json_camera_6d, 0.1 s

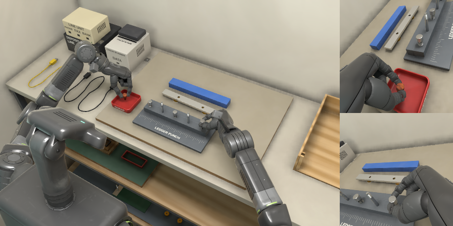R 116 30 1213, -65 11 75, 52 -65 55, 3, tips 16 34 124, 17 59 125, 6 45 63, -10 43 56, -22 42 51. L -173 -74 1370, 12 83 54, -96 23 -14, 4, tips 17 -32 124, 17 -57 126, 7 -46 63, -10 -43 56, -22 -42 51. Base. Camera 1876, -6 -67 -74
{"right": {"position": [0.116, 0.030, 1.213], "rotation": [-0.548, -0.750, -0.370, 0.523, -0.653, 0.548], "gripper": 0.003, "thumb": [0.016, 0.034, 0.124], "index": [0.017, 0.059, 0.125], "middle": [0.006, 0.045, 0.063], "ring": [-0.010, 0.043, 0.056], "little": [-0.022, 0.042, 0.051]}, "left": {"position": [-0.173, -0.074, 1.370], "rotation": [0.236, 0.504, -0.831, -0.964, 0.229, -0.135], "gripper": 0.004, "thumb": [0.017, -0.032, 0.124], "index": [0.017, -0.057, 0.126], "middle": [0.007, -0.046, 0.063], "ring": [-0.010, -0.043, 0.056], "little": [-0.022, -0.042, 0.051]}, "base": [0.000, 0.000, 0.000]}

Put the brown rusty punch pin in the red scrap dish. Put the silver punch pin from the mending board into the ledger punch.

{"right": {"position": [0.115, 0.036, 1.219], "rotation": [-0.547, -0.750, -0.372, 0.523, -0.653, 0.548], "gripper": 0.000, "thumb": [0.017, 0.049, 0.119], "index": [0.018, 0.044, 0.119], "middle": [0.006, 0.045, 0.063], "ring": [-0.010, 0.043, 0.056], "little": [-0.021, 0.042, 0.051]}, "left": {"position": [-0.169, -0.056, 1.372], "rotation": [0.237, 0.503, -0.831, -0.964, 0.228, -0.137], "gripper": 0.000, "thumb": [0.018, -0.050, 0.119], "index": [0.019, -0.040, 0.119], "middle": [0.007, -0.045, 0.063], "ring": [-0.010, -0.043, 0.056], "little": [-0.022, -0.042, 0.051]}, "base": [0.000, 0.000, 0.000]}
